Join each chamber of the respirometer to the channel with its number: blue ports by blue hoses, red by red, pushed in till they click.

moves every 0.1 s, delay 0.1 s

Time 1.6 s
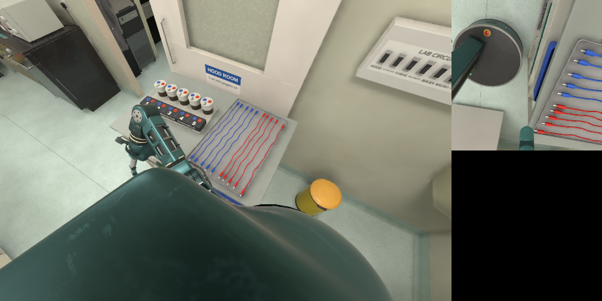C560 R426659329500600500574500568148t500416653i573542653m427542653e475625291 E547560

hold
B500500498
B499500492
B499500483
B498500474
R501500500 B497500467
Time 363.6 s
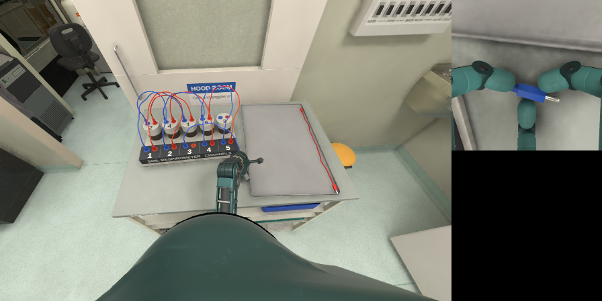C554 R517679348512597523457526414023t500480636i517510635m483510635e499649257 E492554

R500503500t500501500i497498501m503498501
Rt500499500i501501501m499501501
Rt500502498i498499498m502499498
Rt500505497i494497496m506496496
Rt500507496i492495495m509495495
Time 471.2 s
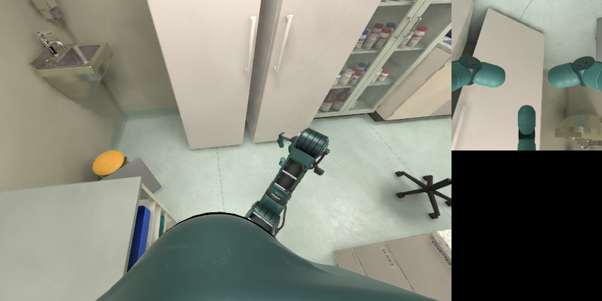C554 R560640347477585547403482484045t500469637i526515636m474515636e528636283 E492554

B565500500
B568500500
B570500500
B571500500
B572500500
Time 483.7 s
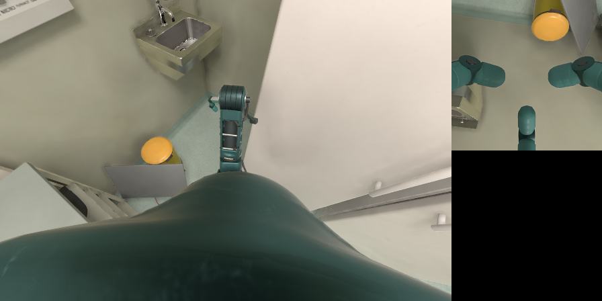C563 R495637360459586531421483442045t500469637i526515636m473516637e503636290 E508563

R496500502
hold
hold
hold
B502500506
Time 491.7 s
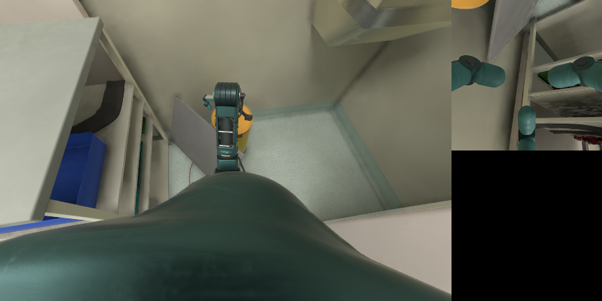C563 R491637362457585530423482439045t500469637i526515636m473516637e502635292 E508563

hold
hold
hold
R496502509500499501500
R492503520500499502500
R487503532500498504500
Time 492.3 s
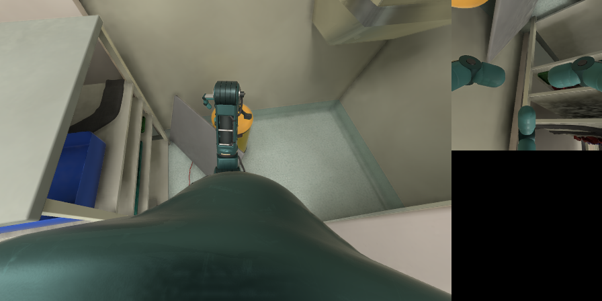C563 R490638365456585529424482438045t500469637i526515636m473516637e502635292 E508563

R483504539500497505500
R482504543500497505500
R482505544500498505500
R481505545501498505500
R481504544501498505500
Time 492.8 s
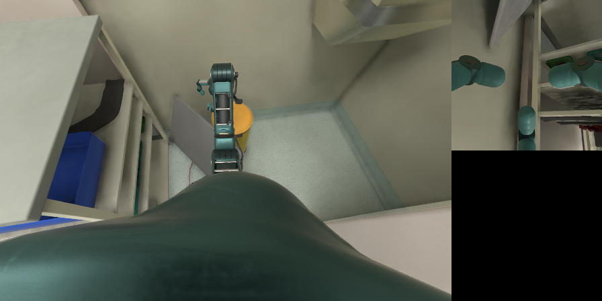C563 R481640386447581526429474435045t500469637i526515636m473516637e500627304 E508563

R482504543501498506500
R483504541502498505500
R486503534502499504500
R490502524501500503500
R495501513
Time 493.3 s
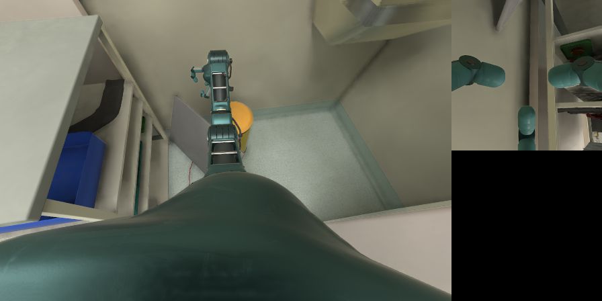C563 R471642408439575524434468432045t500469637i526515636m473516637e498610318 E508563

hold
hold
R500500500
hold
R500503500e500504499
R500508500e500509499
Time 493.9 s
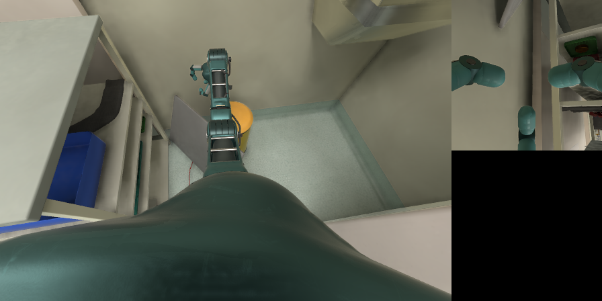C563 R471642409439575525434469432045t500469637i526515636m473516637e498609319 E508563

R500514500e500515499
R500518500e500519499
R500522500e500522499
R500526500e500524499
R500528500e500525498
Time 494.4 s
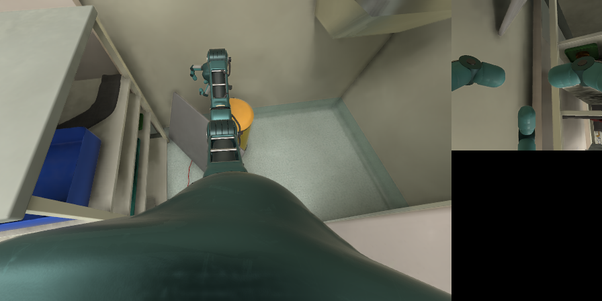C563 R471642409439575525434469432045t500469637i526515636m473516637e498610318 E508563

R500526500e500524499
R500522500e500523499
R500522500e500523499
R500522500e500523499
R500523500e500523499
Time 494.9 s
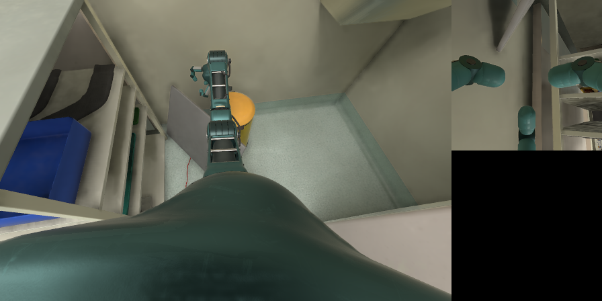C563 R471643409439575525434469432045t500469637i526515636m473516637e498610318 E508563

R500522500e500522500
R500521500e500522500
R500521500e500522500
R500522500e500523499
R500522500e500523499
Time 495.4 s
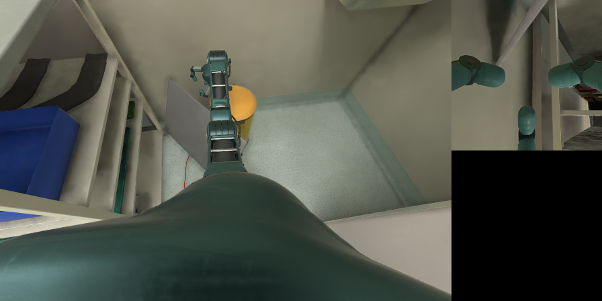C563 R471643409439575525434469432045t500469637i526515636m473516637e498611318 E508563

R500522500e500523499
R500522500e500522500
R500521500e500522500
R500518500e500521500
R500513500e500518501
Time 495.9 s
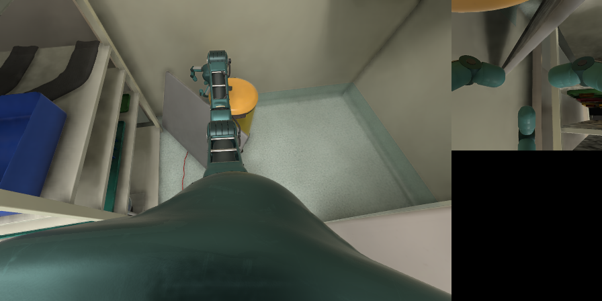C563 R471643409439575525434469432045t500469637i526515636m473516637e498610318 E508563

R500507500
hold
hold
R500502500
hold
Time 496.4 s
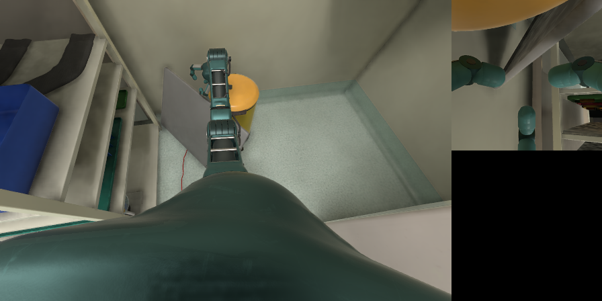C563 R471642409439575525434469432045t500469637i526515636m473516637e498610319 E508563

hold
R494505502
R487510504
R484513505501500500500
R485513505
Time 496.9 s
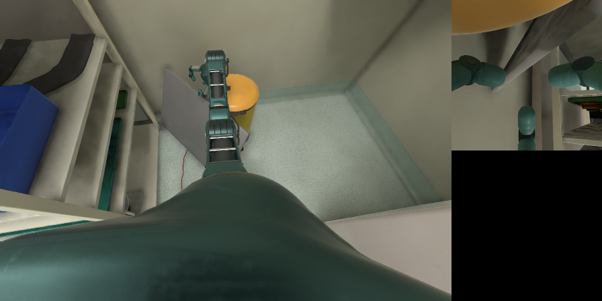C563 R468644410439575525434469432045t500469637i526515636m473516637e497609319 E508563

R485513504
R486512503
R490512501
R493512499
R494512498
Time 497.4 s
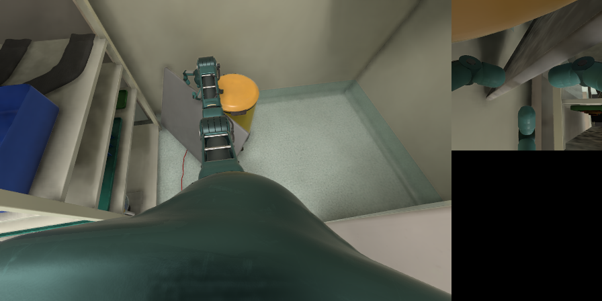C563 R461651412439575525434469432045t500469637i526515636m473516637e493607319 E508563

R494512497
R493515497
R492518496
R491520496
R491522496
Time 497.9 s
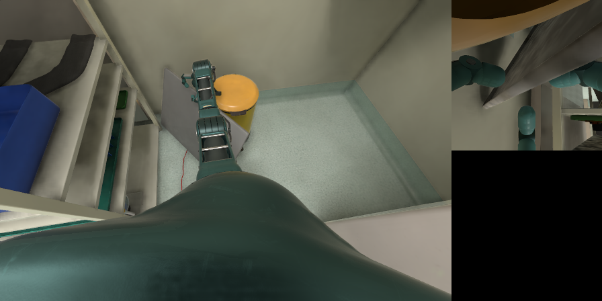C563 R459654412443578526432473432045t500469637i526515636m473516637e490607320 E508563

R492520496
R493519496
hold
hold
R494515497502499506500t500504500i498499500m503499500
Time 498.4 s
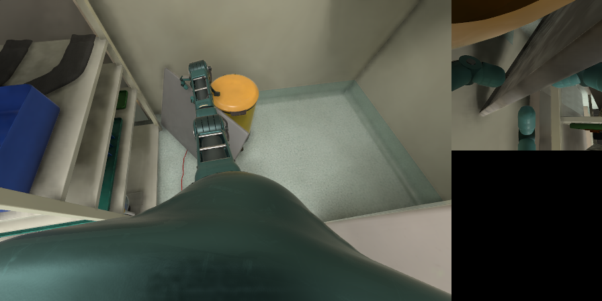C563 R458656411446580525431475432045t500469637i526515636m473516637e489606320 E508563

R495515496501499501500t500506500i496498500m504497500
R496511496502498496500
R499506497502497492500t500504500i496498500m504497500
R501500499502498492500t500503500i496498500m504497500
R501498499502499493500i496498500m504497500
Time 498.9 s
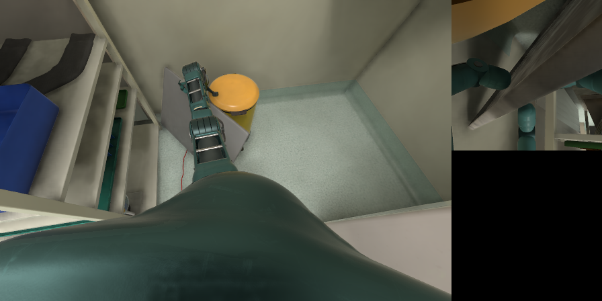C563 R457660409455587523431483430035t500475637i523513636m477513637e486607318 E508563

R500499499501500496500t500500499i499499500m501499500
Rt500501498i497498498m503498498
R500499500500500500500t500501500i499499500m501499500
Rt500501500i498499499m503498499
Rt500503499i494497497m506497497
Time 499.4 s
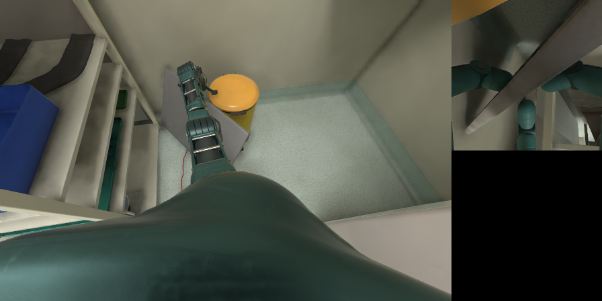C563 R457659408462589524431489429027t500478636i519511636m482511636e484607318 E508563

R498499497t500501500i499500500m501499500
R496497493t500503499i496498498m504498498
R495495491t500499501i503502502m497502502
R495495490500499499500t500500501
R496495490
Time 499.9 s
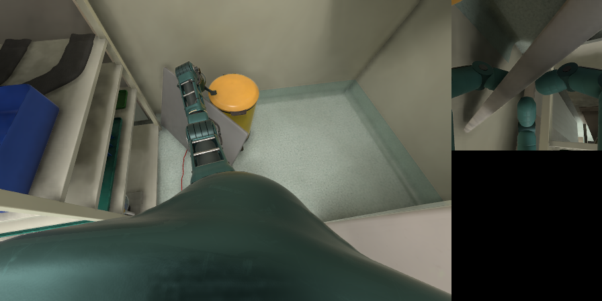C563 R456658406462589524431489429021t500479636i516509634m485509634e483609316 E508563

R497496489
R498496488
R498496486
R499496485
R500496485t500502499
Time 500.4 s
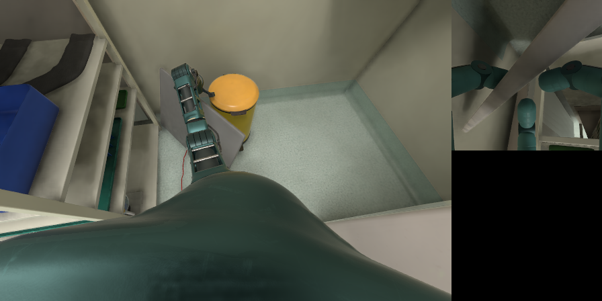C563 R454655400462589524431490428026t500478637i518511636m482510636e483615311 E508563

R501496485
R500496485
R500497485
R501497484500500500500t500501499
R501497484
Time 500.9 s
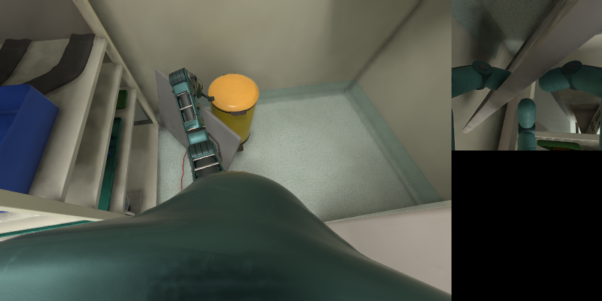C563 R455653391462589524431490428026t500479637i519511636m482510636e484623305 E508563

R501498485501500499500
R501498486t500501499
R501498486
R501498491
hold
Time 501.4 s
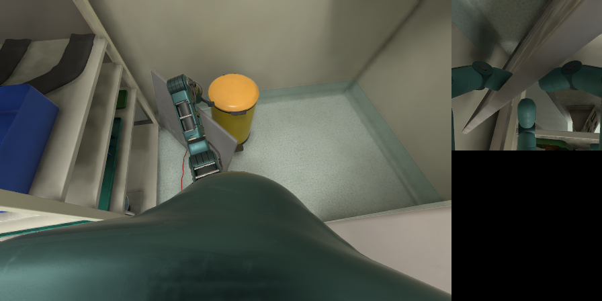C563 R455652383463589525431492428026t500479636i519511636m482510636e484627300 E508563

hold
hold
Ri498499500m502499500
Rt500499500i496498500m504498500
hold
Ri496498500m504498500
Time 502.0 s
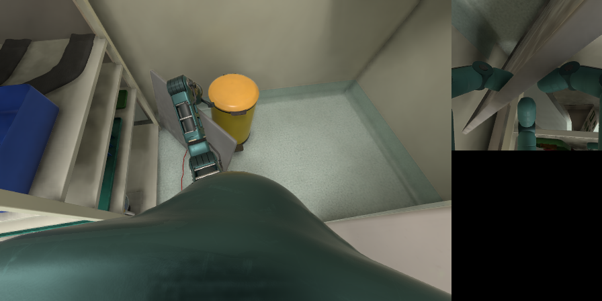C563 R455652383463589525431491428022t500479636i516509636m484509636e484627300 E508563

Ri496498500m504498500
Ri496498500m504498500
Ri496498500m504498500
Ri496498500m504498500
Ri496498500m504498500
